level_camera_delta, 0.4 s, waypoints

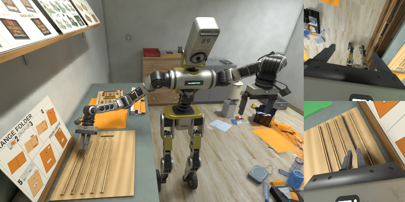R -370 676 683, -8 77 -64, -99 0 12, 15. L 455 377 609, 0 100 0, -100 0 -9, 110. Base. Camera 1603, 1 48 88, 100 -2 0

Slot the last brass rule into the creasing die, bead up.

R503514404500479500500 L500500500
